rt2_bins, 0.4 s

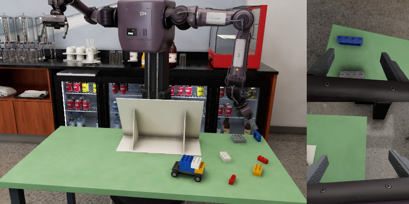R 344 -393 546, 60 28 -75, 46 -89 4, 110. L -13 610 99, -25 48 -84, 89 46 0, 83. Base. Camera 1428 721 633, -86 -42 -29, -44 90 1

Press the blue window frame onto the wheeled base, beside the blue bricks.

0 128 128 128 128 128 128 0 110 131 115 129 129 129 62 128 128 128
